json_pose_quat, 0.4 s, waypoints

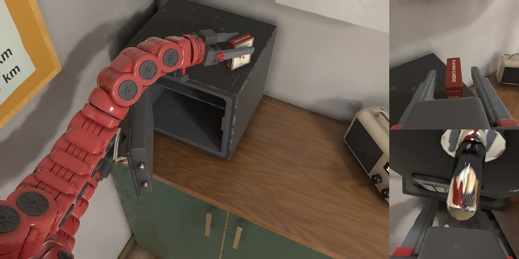R 602 283 152, 99 16 5, 6 -7 -100, 48. L 877 81 370, 88 -37 -29, -39 -92 0, 52. Camera 206 -237 975, 50 34 -79, 57 -82 0
{"right": {"position": [0.602, 0.283, 0.152], "rotation": [0.533, -0.543, 0.424, -0.491], "gripper": 0.048}, "left": {"position": [0.877, 0.081, 0.370], "rotation": [0.119, 0.788, -0.159, 0.583], "gripper": 0.052}}

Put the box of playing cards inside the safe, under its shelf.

{"right": {"position": [0.600, 0.282, 0.153]}, "left": {"position": [0.878, 0.080, 0.370]}}
